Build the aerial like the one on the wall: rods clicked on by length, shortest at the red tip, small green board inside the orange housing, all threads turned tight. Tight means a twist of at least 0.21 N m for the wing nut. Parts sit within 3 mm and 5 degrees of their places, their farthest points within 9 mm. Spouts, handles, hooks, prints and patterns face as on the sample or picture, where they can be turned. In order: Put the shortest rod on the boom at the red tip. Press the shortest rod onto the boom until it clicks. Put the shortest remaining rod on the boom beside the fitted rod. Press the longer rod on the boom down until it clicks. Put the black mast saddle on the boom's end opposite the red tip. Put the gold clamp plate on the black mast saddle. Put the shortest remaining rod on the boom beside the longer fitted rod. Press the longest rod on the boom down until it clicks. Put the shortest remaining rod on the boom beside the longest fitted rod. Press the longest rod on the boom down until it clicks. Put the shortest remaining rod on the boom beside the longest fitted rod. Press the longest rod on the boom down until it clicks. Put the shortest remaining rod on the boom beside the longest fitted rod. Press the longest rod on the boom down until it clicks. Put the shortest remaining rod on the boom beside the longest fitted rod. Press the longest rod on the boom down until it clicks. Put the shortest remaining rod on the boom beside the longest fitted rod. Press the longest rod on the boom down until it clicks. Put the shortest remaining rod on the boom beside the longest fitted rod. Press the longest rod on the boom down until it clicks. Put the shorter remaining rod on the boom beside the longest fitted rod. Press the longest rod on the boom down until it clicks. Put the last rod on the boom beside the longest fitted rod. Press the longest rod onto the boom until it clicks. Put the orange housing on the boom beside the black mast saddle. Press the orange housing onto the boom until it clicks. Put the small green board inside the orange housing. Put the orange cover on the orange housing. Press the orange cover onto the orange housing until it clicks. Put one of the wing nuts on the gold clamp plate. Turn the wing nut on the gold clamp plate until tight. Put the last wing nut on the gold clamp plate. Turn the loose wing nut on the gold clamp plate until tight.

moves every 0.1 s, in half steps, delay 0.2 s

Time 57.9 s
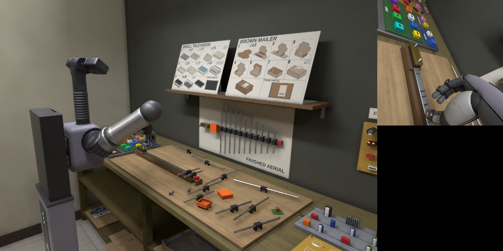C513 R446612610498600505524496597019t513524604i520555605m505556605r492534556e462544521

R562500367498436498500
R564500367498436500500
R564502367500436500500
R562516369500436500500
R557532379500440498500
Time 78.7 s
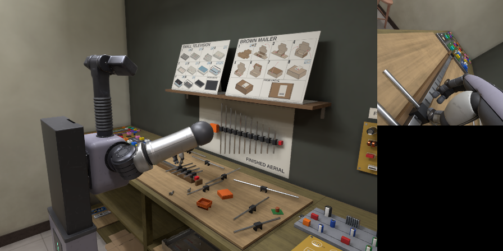C513 R488623575494599510437488577017t513526603i520556605m506556605r492534555e514559486

R498526504t500494502
R500496500
R505464490498500502500t500493502
R528444454500504502500t500493502
R552438412500506500500t500498501
R572460376500508500500t500503500
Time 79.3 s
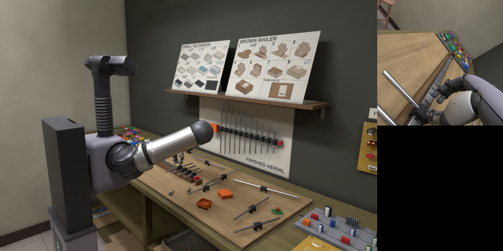C513 R488622575493599509437489577021t512522605i520556605m506556605r492534555e513558485

R581482365498508498500t500504499e499526359
R583496363498508498500
R585500363496506498500
R583500361496506500500
R583500361496508500500
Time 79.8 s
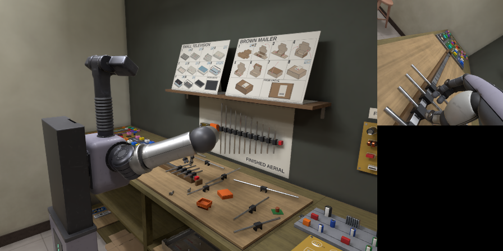C513 R503614552494599509442489580020t512523605i520556605m506556605r492534555e513559458

R583500361496508498500
R585500361496508498500
R587500361496508498500
R587500359496508498500
R585500359496508498500
